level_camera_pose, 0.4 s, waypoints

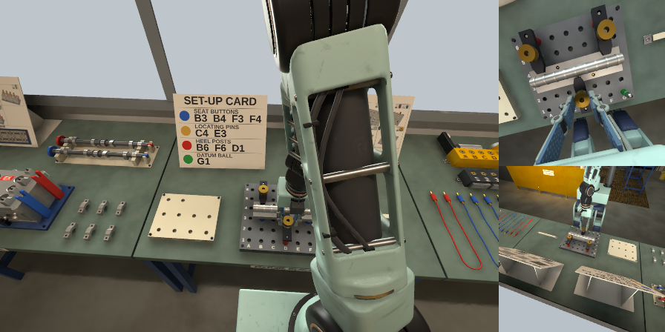R 121 673 335, 0 100 0, 100 0 -6, 32. Base. Camera 787, 0 77 63, 100 0 0
R530668334500600500600500494032 B500500500

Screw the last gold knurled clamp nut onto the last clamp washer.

R530669334500600500600500493023
